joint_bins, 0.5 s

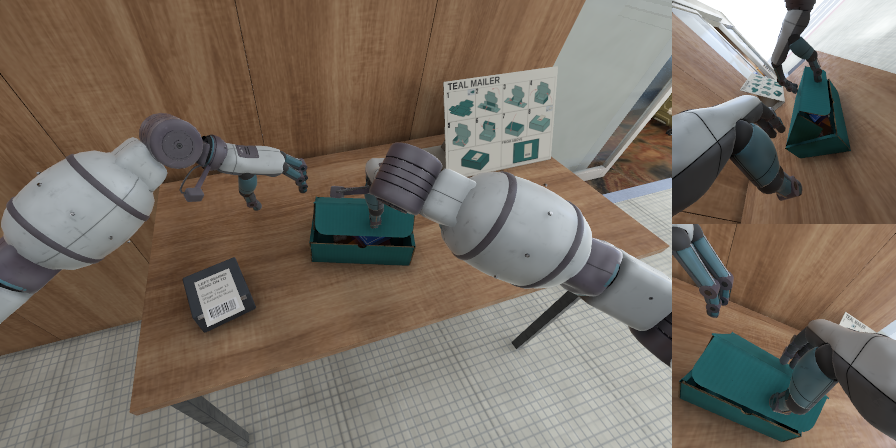R joints 73 38 -62 121 21 -90 67, 688 -64 969, 16 0 -99, 99 -3 16, 57, tips 21 17 153, 30 93 155, 6 96 154. L joints 61 49 -38 109 76 -58 -30, 710 157 976, 25 -14 -96, -39 89 -23, 92, tips 21 -2 153, 30 -114 154, 6 -114 154. Torso joints 487. Base. Head 2 48. Camera 190 3 1451, 67 3 -74, 4 -100 0

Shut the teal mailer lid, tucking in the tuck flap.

116 133 119 136 81 143 140 99 128 132 127 128 124 127 128 125 127 153 127 116 103 153 74 114 197 128 128 128 128 128 128 128 128 128 128 128 128 128 128 128
